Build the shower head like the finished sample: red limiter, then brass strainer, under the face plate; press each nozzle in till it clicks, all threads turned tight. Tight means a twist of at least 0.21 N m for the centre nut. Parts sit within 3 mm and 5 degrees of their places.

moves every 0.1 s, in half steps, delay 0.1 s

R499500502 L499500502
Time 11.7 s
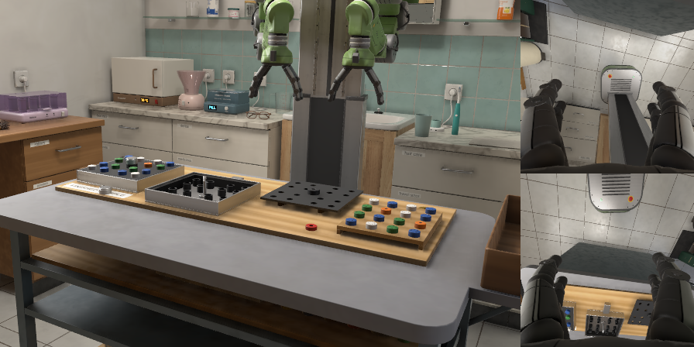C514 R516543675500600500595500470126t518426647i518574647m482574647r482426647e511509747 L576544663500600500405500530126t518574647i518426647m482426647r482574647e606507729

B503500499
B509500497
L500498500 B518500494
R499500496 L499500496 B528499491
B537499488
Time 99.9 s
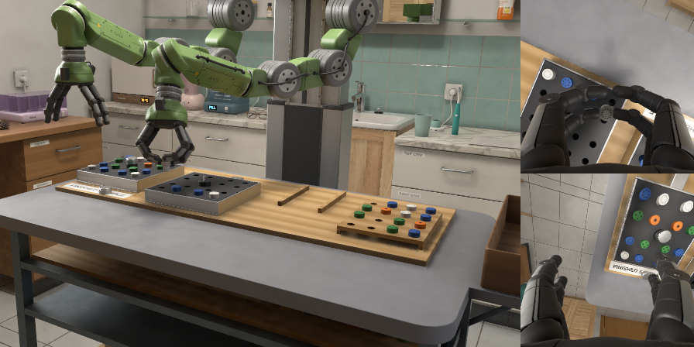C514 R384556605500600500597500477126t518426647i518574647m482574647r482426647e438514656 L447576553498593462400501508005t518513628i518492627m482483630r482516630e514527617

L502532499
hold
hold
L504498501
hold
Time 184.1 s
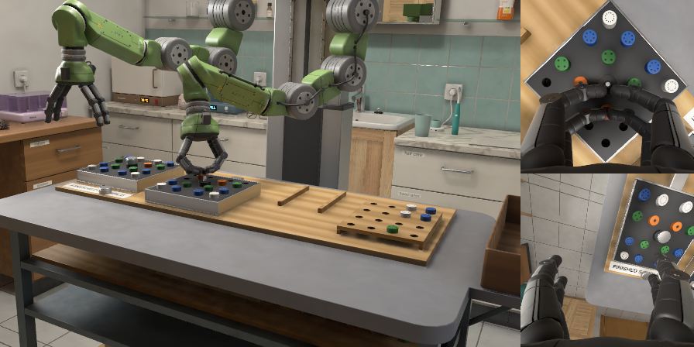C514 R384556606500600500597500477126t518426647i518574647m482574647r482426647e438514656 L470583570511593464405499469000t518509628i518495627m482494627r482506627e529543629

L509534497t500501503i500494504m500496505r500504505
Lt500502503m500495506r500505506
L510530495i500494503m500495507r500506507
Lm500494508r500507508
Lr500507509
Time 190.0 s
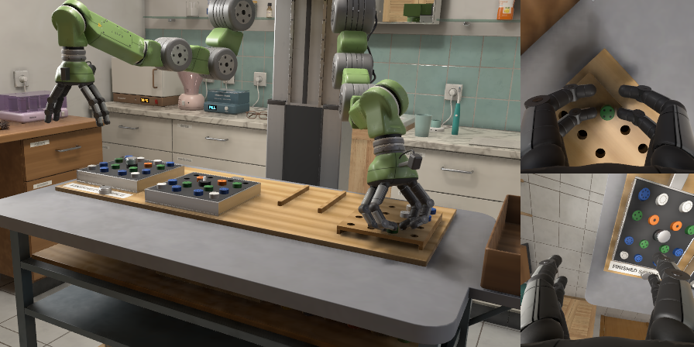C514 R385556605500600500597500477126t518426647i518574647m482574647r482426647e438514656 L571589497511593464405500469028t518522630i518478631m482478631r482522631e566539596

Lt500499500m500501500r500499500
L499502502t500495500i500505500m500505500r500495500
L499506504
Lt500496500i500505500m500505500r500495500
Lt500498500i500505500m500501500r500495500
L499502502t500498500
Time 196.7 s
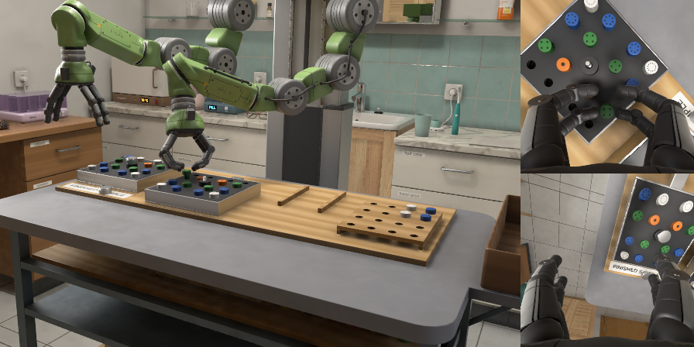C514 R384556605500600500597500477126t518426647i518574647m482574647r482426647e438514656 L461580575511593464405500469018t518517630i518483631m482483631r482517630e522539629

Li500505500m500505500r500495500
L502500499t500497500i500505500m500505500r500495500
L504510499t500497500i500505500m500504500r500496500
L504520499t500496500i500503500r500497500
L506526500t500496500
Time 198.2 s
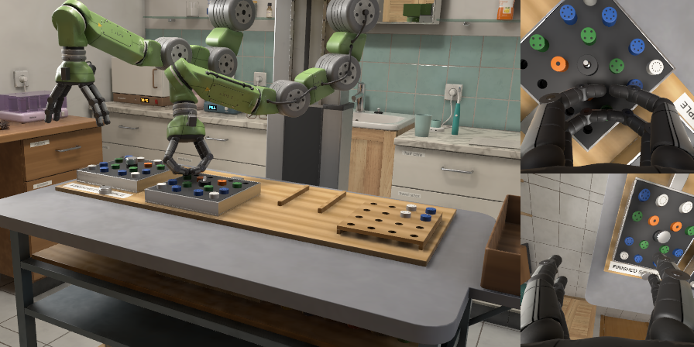C514 R385556605500600500597500477126t518426647i518574647m482574647r482426647e438514656 L461584574510593465405499469003t518509631i518491631m482493627r482506628e523541629

L516442494t500509500i500491500m500480506r500520506
L538424486t500512501i500488500m500486500r500515500
L571446473t500509500m500495496r500505496
L595476462m500501496r500499496
L607496455m500503497r500497497
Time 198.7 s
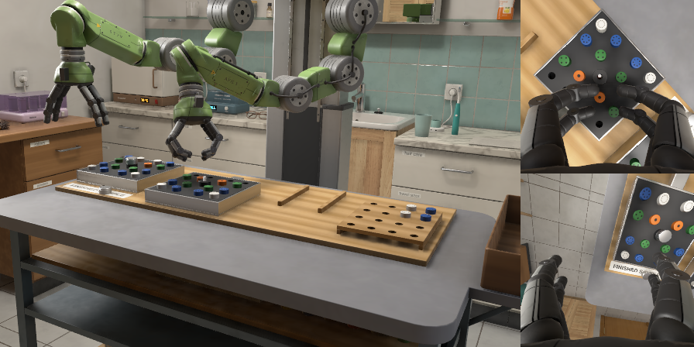C514 R384556605500600500597500477126t518426647i518574647m482574647r482426647e438514656 L471572570511593464405499469026t518521631i518479631m482475632r482525633e530539628

L608500453m500502499r500498499
L606500453
L606500454
L606500454
L607498455
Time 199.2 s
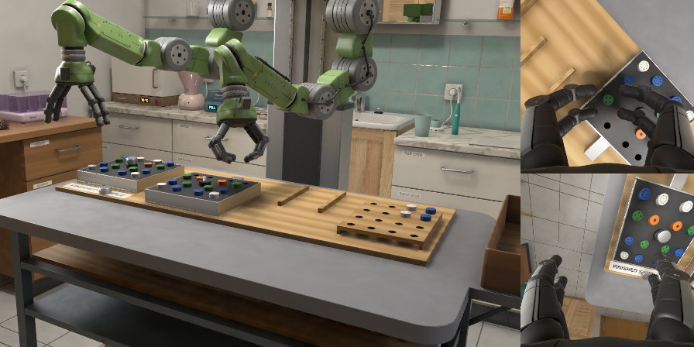C514 R384556605500600500597500477126t518426647i518574647m482574647r482426647e438514656 L498572558511593464405499470028t518522631i518478631m482478631r482522631e546543629

L606498454
L606500454
L606500454
L606500454
L604498454
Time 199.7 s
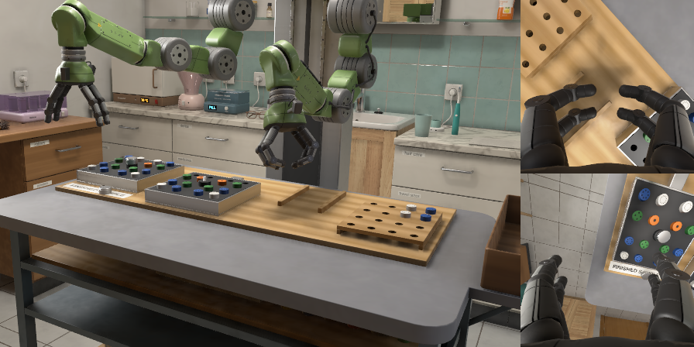C514 R384556605500600500597500477126t518426647i518574647m482574647r482426647e438514656 L526572546511593464405499470028t518522631i518478631m482478631r482522631e556545629

L605500456
L605498456
L605498456
L603498456
L603500456
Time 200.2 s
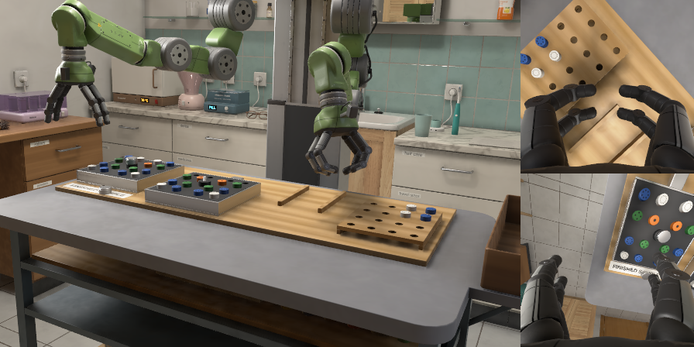C514 R384556605500600500597500477126t518426647i518574647m482574647r482426647e438514656 L554572534511593464405499469028t518522631i518478631m482478631r482522631e563545624

L604498454
L603498456
L603500456
L598504458
L581516466
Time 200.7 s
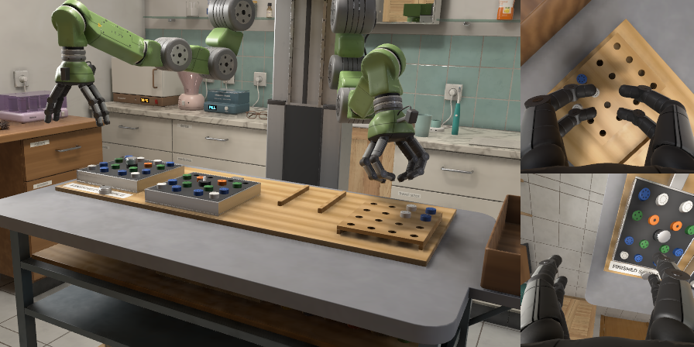C514 R385556605500600500597500477126t518426647i518574647m482574647r482426647e438514656 L581572522511593465405500469028t518522631i518478631m482478631r482522631e571543615

L562530475
L538548484
L521558494
L509558498
L501550502
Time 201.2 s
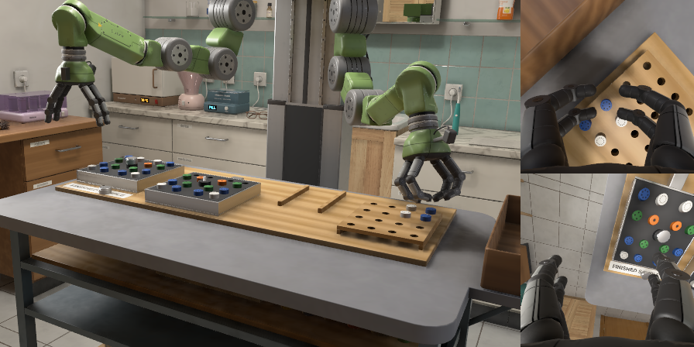C514 R385556605500600500597500477126t518426647i518574647m482574647r482426647e438514656 L593584516511593465405500469028t518522631i518478631m482478631r482522631e574545613

L499528502
L499508502
hold
hold
hold
hold
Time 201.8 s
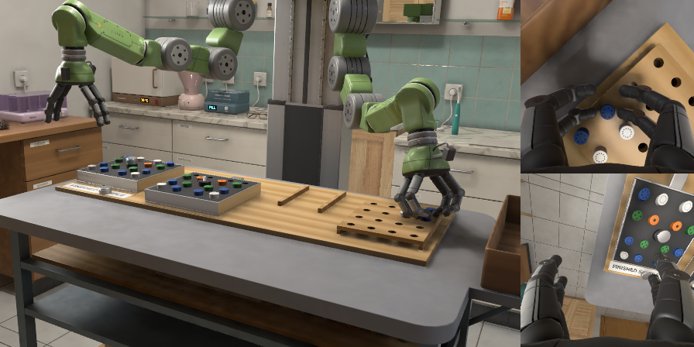C514 R385556605500600500597500477126t518426647i518574647m482574647r482426647e438514656 L593589516511593464405500469028t518522631i518478631m482478631r482522631e574547614

L497500503
hold
L499498502
hold
hold
L501504502t500498500i500503500m500503500r500497500
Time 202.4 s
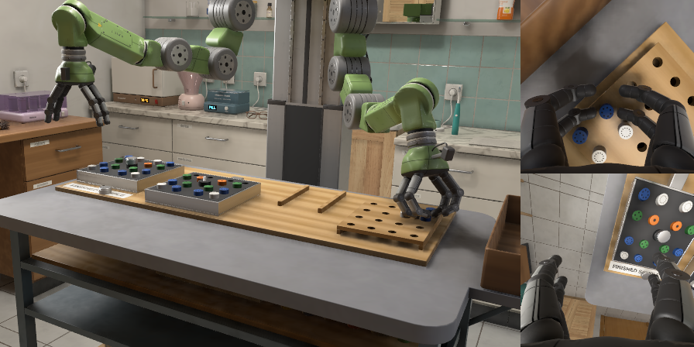C514 R385556605500600500597500477126t518426647i518574647m482574647r482426647e438514656 L593589517511593464405500469028t518522631i518478631m482478631r482522631e574547614

L501508502t500495500i500505500m500505500r500495500
Li500505500m500505500r500495500
Lt500496500i500505500m500505500r500495500
L499504502i500504500m500500501r500496500
Lt500497500m500499500r500499500
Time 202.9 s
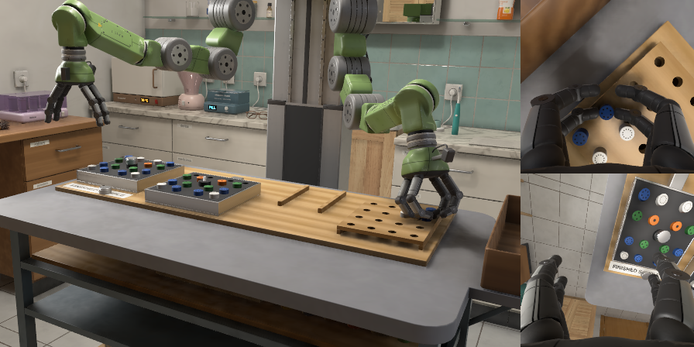C514 R385556605500600500597500477126t518426647i518574647m482574647r482426647e438514656 L593590517511593464405500469016t518516631i518484631m482482631r482517631e574547614

Lt500501499i500501499m500502499r500498499
L499498502t500500498i500504498m500506498r500495498
L499476502t500498497i500507496m500509496r500492496
L497450503t500497498m500509496
L484424512
L463414525m500508497
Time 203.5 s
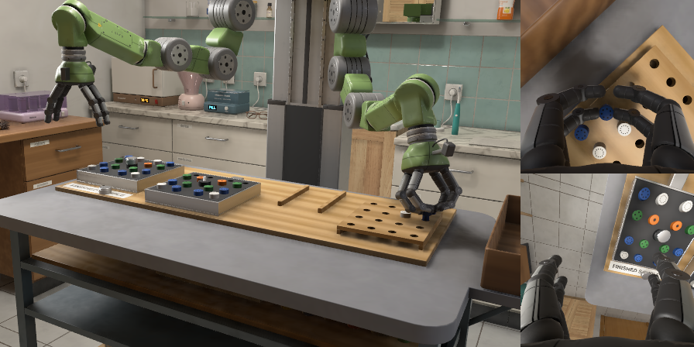C514 R385556605500600500597500477126t518426647i518574647m482574647r482426647e438514656 L592583517511593464405500469006t518514628i518492627m482483630r482515630e573545613

L437434537
L415464547
L405486553
L402496554
L400500556
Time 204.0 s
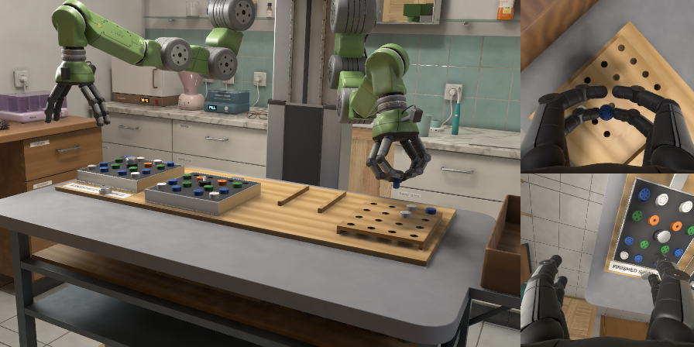C514 R384556605500600500597500477126t518426647i518574647m482574647r482426647e438514656 L573572527512592464405500469005t518513628i518492627m482483630r482515630e566545622

L400500556
L402500556
L402500554
L402500554
L404500555
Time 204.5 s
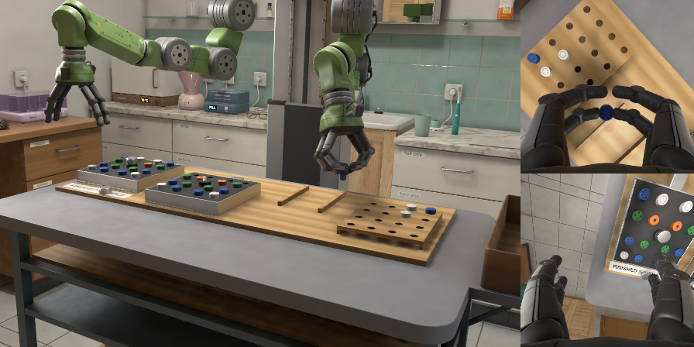C514 R384556605500600500597500477126t518426647i518574647m482574647r482426647e438514656 L549572540512592464405500469005t518513628i518492627m482483630r482515630e562546630

L404500555
L404500555
L404500555
L404500555
L405500553
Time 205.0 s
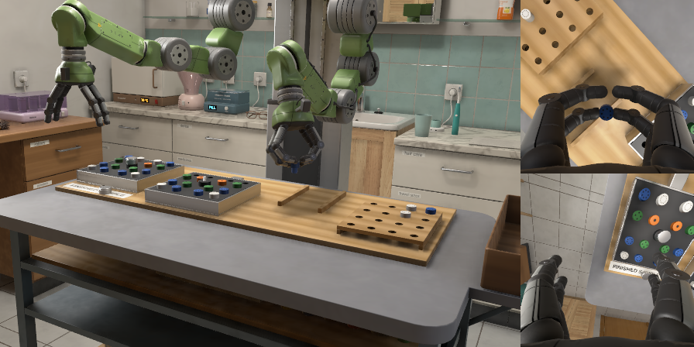C514 R384556605500600500597500477126t518426647i518574647m482574647r482426647e438514656 L521572555512592464405500469005t518513628i518492627m482483630r482515630e555545634

L405502551
L415514547
L429528541
L459542525
L484544510
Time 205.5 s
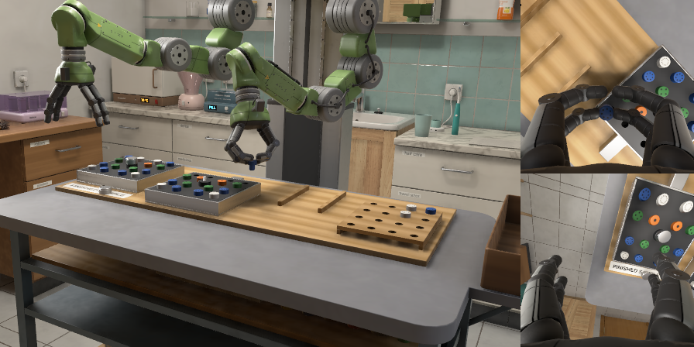C514 R384556605500600500597500477126t518426647i518574647m482574647r482426647e438514656 L498576567512592464405500469005t518513628i518492627m482483630r482515630e547546634

L499530502
L504510501
hold
hold
hold
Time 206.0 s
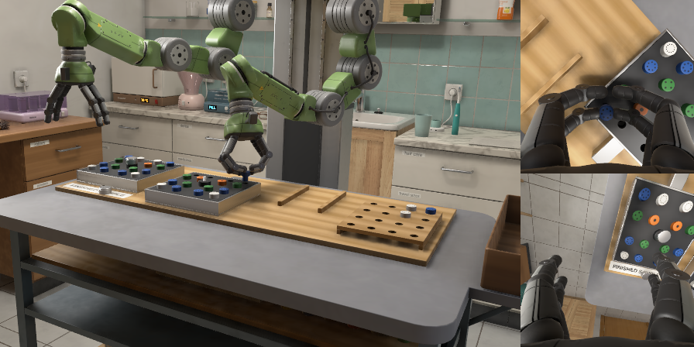C514 R384556605500600500597500477126t518426647i518574647m482574647r482426647e438514656 L497581568512593464405500469005t518513628i518492627m482483630r482515630e548548635

hold
hold
L504500499
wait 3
L501502502
L501504502
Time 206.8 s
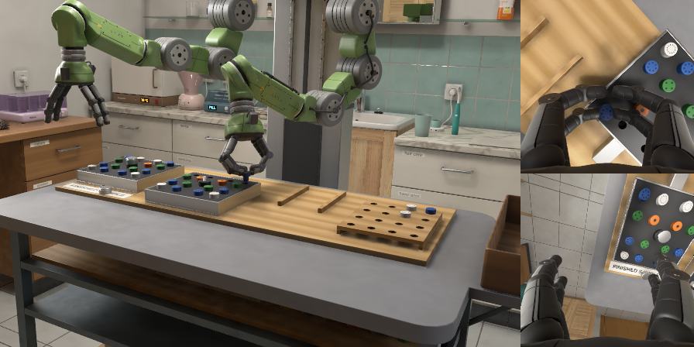C514 R384556605500600500597500477126t518426647i518574647m482574647r482426647e438514656 L498582568512593464405500469005t518513628i518492627m482483630r482515630e548548635

L502506501
L502504501
L502504501t500502501i500497502m500505498r500496498
Lt500506502i500491503m500500499r500502500
Lt500508503i500487504m500496501r500506501
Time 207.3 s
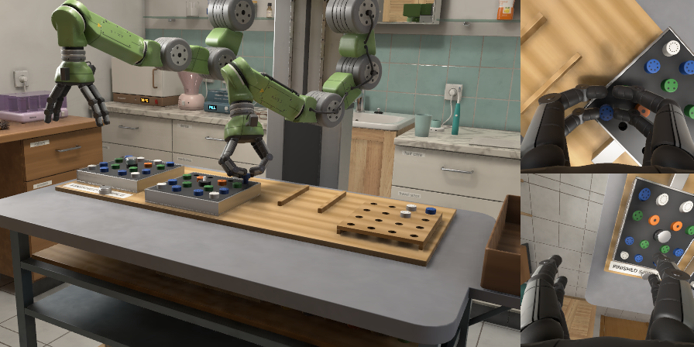C514 R384556605500600500597500477126t518426647i518574647m482574647r482426647e438514656 L497583568512593464405500469007t518514628i518491628m482483630r482516630e548549635

Lt500506502m500495501
Lr500505500
Lt500501500i500497500m500498500r500502500
hold
hold
L502486501t500495500i500503500m500503500r500497500
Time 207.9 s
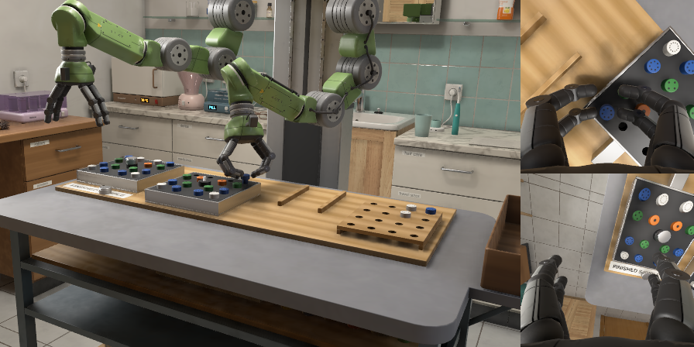C514 R384556605500600500597500477126t518426647i518574647m482574647r482426647e438514656 L497583568512593464405500469027t518522631i518479631m482478631r482522631e548549635

L502472501t500494500i500505500m500505500r500495500
L502478501r500495500
Lt500497500i500505500m500505500r500495500
L502498501t500498500i500505500m500505500r500495500
L502500501t500498500i500505500m500505500r500495500
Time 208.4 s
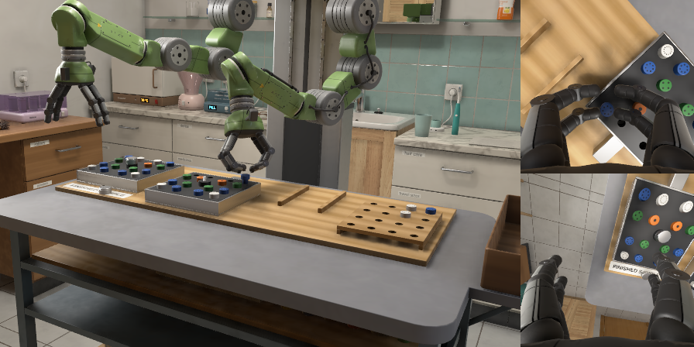C514 R384556605500600500597500477126t518426647i518574647m482574647r482426647e438514656 L497580567512593464405500469015t518515631i518484631m482484631r482516631e548547635

L504510501t500497500i500505500m500505500r500495500
L504520501t500497500m500504500r500496500
L504524499t500496500
L506528500t500499499i500503499m500503499r500497499
L508534500t500494496i500511494m500510496r500491496
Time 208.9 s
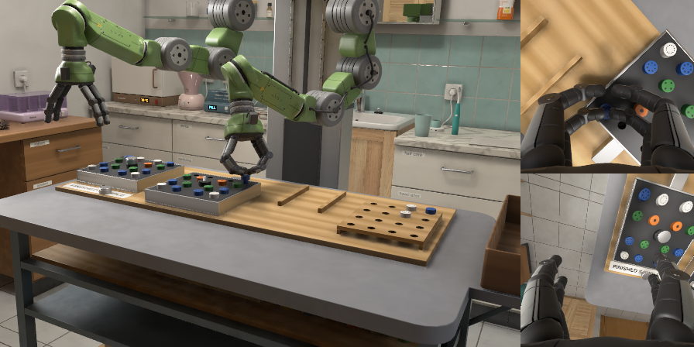C514 R384556605500600500597500477126t518426647i518574647m482574647r482426647e438514656 L498583567511593464405500469005t518511631i518490631m482491629r482509629e548549635

L509534498t500490492i500518488m500516491r500484491
L509530498t500490493i500516489m500515493r500485493
Lt500502503i500494504m500496506r500504506
Lm500494507r500505506
Li500494503m500493508r500506507
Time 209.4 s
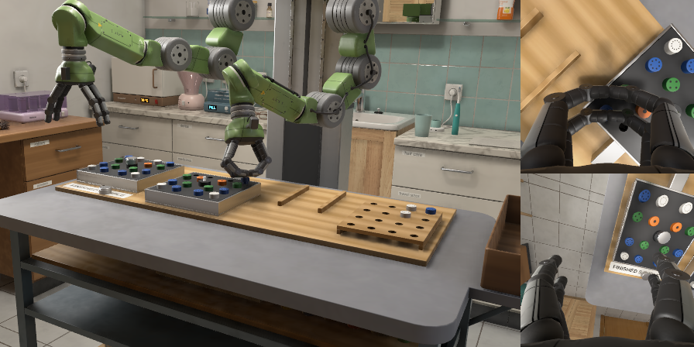C514 R384556606500600500597500477126t518426647i518574647m482574647r482426647e438514656 L497584568510593465405499469000t518508629i518495629m482494625r482506626e549549635

L510526495m500492509r500508508
L512528493m500490510r500509509
L514528489m500489511r500510510
Lm500488512r500511511
Lm500486513r500512512
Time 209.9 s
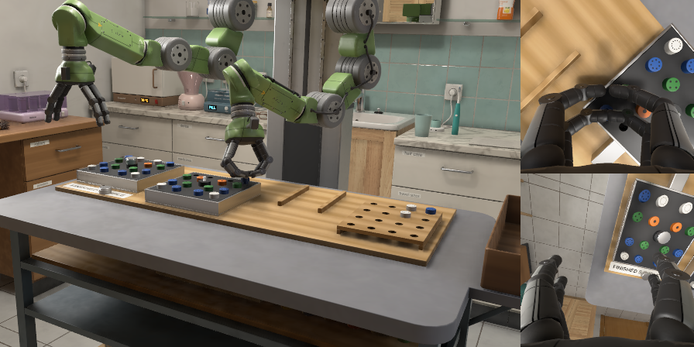C514 R384556606500600500597500477126t518426647i518574647m482574647r482426647e438514656 L497584568510593465405498469003t518510631i518490631m482494625r482506626e549549635

Lm500485513r500512511
Lm500484513r500513511
L509524497
L504506501
L503482503t500502500i500498500m500482510r500514509
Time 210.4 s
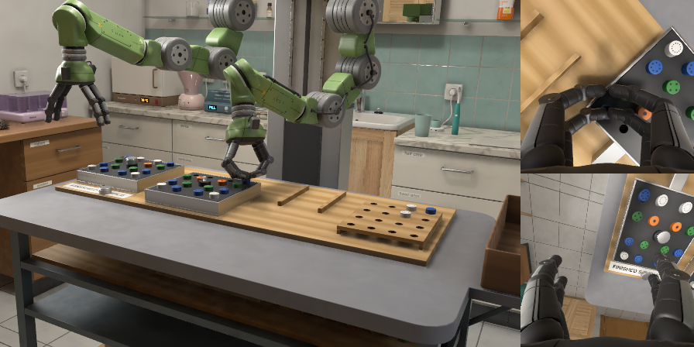C514 R384556606500600500597500477126t518426647i518574647m482574647r482426647e438514656 L498584567510593465405499469004t518510631i518490631m482493630r482508631e549549635

L519458493t500508500i500492500m500477507r500520506
L541442481t500512500i500488500m500478500r500517499
L568454468m500497494r500504494
L590482458m500506493r500496494
L598498450m500509495r500494496
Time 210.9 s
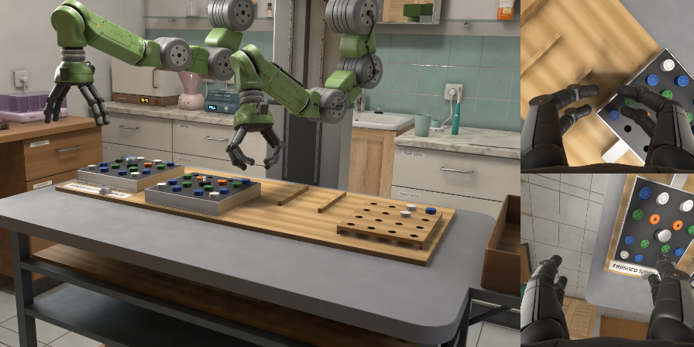C514 R384556605500600500597500477126t518426647i518574647m482574647r482426647e438514656 L508574562511593464405500469026t518521631i518479631m482471635r482527634e553546634

L598500446m500505497r500496498
L598502446
L599502448
L598502450
L598500450
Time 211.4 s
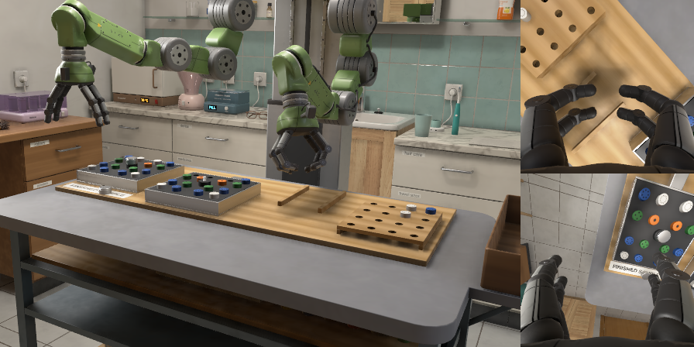C514 R384556605500600500597500477126t518426647i518574647m482574647r482426647e438514656 L534575548511593465405500469028t518522631i518478631m482478631r482522631e560547633

L598500450
L597500450
L597500448
L597500448
L597500450
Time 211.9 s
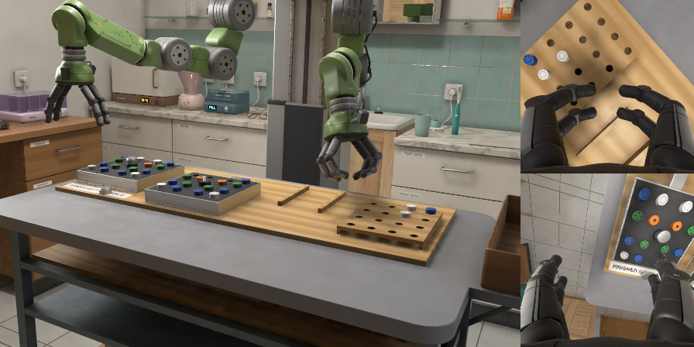C514 R384556605500600500597500477126t518426647i518574647m482574647r482426647e438514656 L559575534511593465405500469028t518522631i518478631m482478631r482522631e564547626

L594500451
L587508455
L574518464
L551536476
L527550487
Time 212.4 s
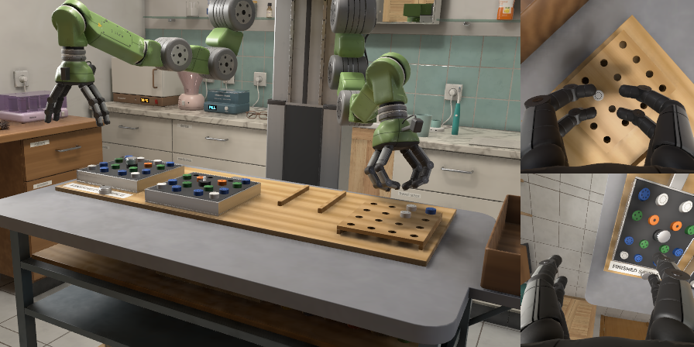C514 R385556605500600500597500477126t518426647i518574647m482574647r482426647e438514656 L582578522511593465405500469028t518522631i518478631m482478631r482522631e570546617

L510554495
L502546501
L501526502
hold
L499500502
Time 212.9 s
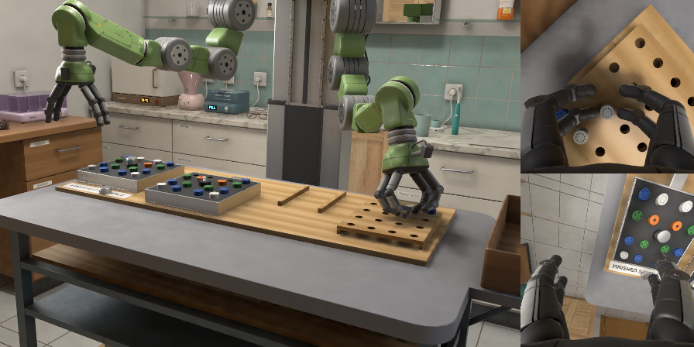C514 R385556605500600500597500477126t518426647i518574647m482574647r482426647e438514656 L584589521511593464405500469028t518522631i518478631m482478631r482522631e570549618

L499500504
Lt500498500i500503500m500503500r500497500
L499504504t500496500i500505500m500505500r500494500
L499508504i500505500m500505500
Lt500496500i500505500m500505500r500495500
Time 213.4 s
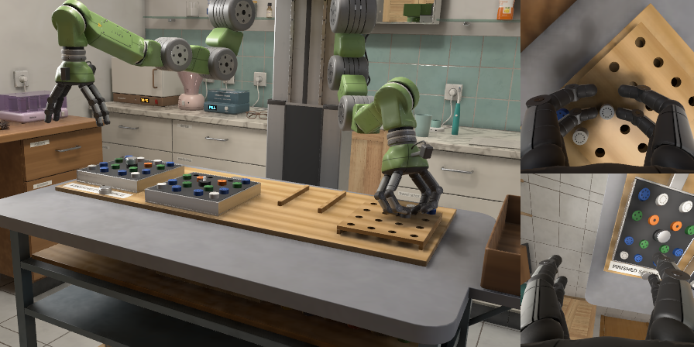C514 R385556605500600500597500477126t518426647i518574647m482574647r482426647e438514656 L584590521511593464405500469022t518520631i518481631m482481631r482518631e570549619

L499504502i500504500m500499500
Lt500497500m500499500r500500499
Lt500501499i500501499m500502499r500498499
L501504502t500500498i500504498m500506498r500495498
L501500502t500498497i500506496m500509497r500492497
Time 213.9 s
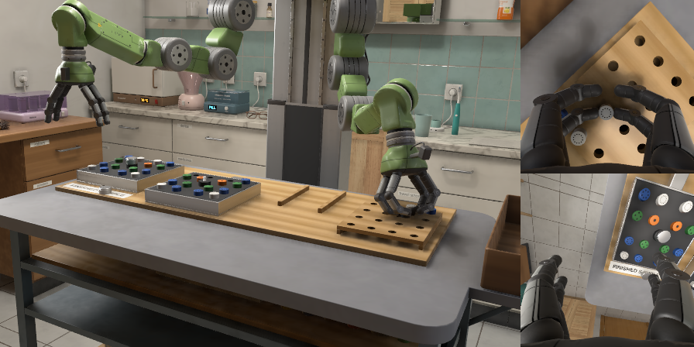C514 R385556605500600500597500477126t518426647i518574647m482574647r482426647e438514656 L583590521511593464405500469015t518517630i518486630m482482630r482516630e570549619

L501478502t500496498i500507497m500509497r500491497
L499450504
L484422512i500502499r500492496
L465414521
L437432535
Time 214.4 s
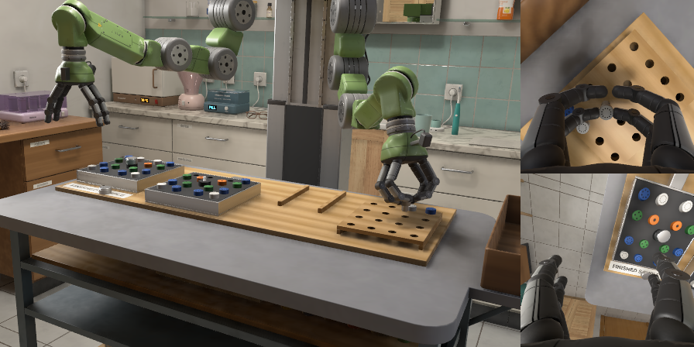C514 R385556605500600500597500477126t518426647i518574647m482574647r482426647e438514656 L581578523511593464405500469004t518513628i518493627m482483630r482515630e569545618

L417462548
L407484553t500501502i500493504m500503500r500499500
L402494554m500504500
L402500556t500501502m500505500r500498500
L402502554i500498501
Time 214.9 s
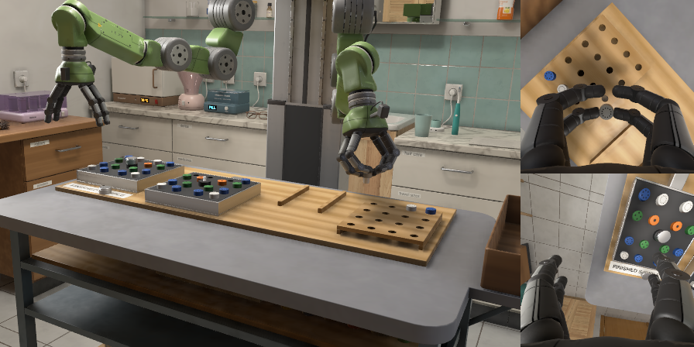C514 R384556605500600500597500477126t518426647i518574647m482574647r482426647e438514656 L558571535512592464405500469011t518514630i518487630m482483631r482517631e563546628

L402502554m500505499r500496499
L404500555m500506498r500495499
L404498555
L402500556r500494498
L402500554m500506497r500493497
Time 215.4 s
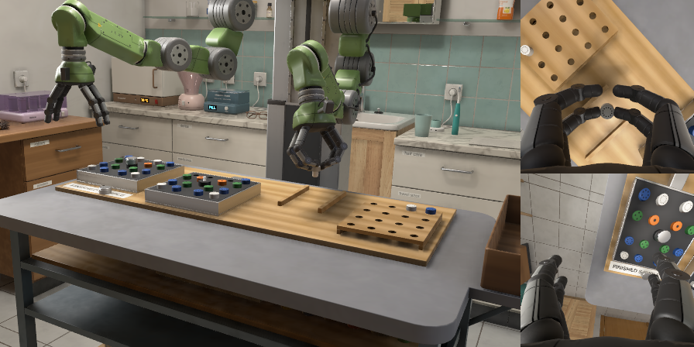C514 R384556605500600500597500477126t518426647i518574647m482574647r482426647e438514656 L532571549512592464405500469012t518514630i518486630m482484632r482517632e558546633

L405500553
L405498553m500507496r500492496
L404498555
L404500555r500492496
L407504553m500507496r500491495
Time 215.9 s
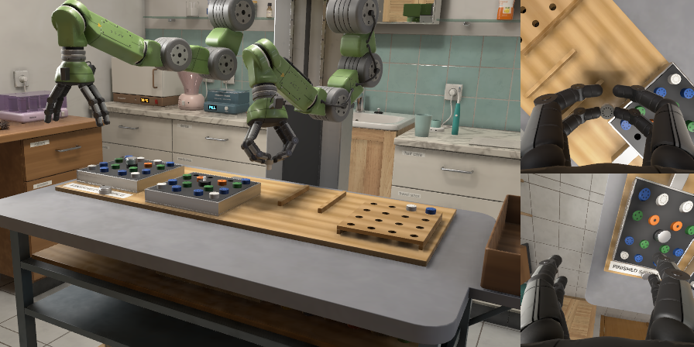C514 R384556605500600500597500477126t518426647i518574647m482574647r482426647e438514656 L506571563512592464405500469012t518514630i518486630m482484631r482517632e549544634

L417516548m500508496
L432532540
L461544524r500491495
L486546511m500509496r500490495
L501530502
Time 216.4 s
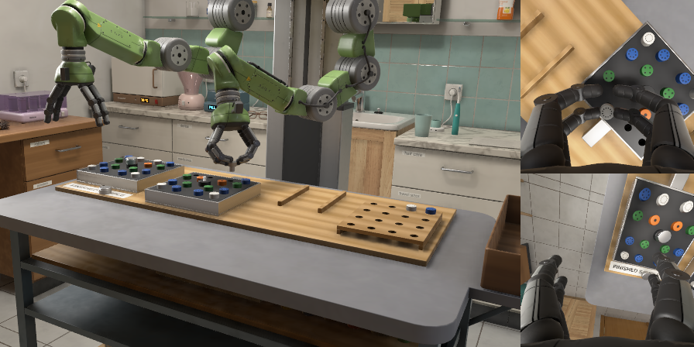C514 R384556605500600500597500477126t518426647i518574647m482574647r482426647e438514656 L489577572512592464405501469012t518514630i518486630m482484631r482516631e543545634

hold
Lm500510495r500489495
hold
L502500501
L502504501m500511495r500488495
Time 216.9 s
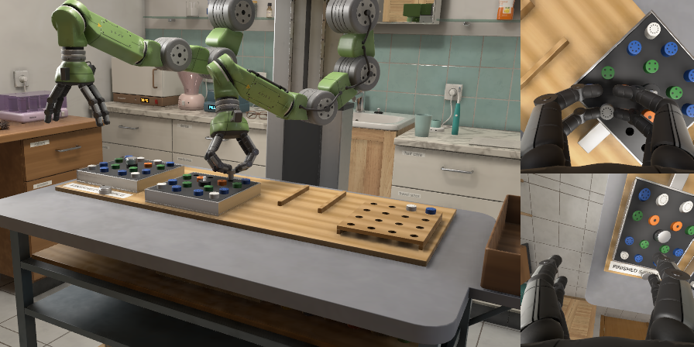C514 R384556605500600500597500477126t518426647i518574647m482574647r482426647e438514656 L488581573512593464405500469012t518514630i518486630m482484631r482516631e543547635

L502506501
L504506501m500511494r500488494
L504504501t500503500i500496500m500508494r500491494
L502504501t500507500i500492500m500503495r500496495
L502502501t500507500m500503495r500497495
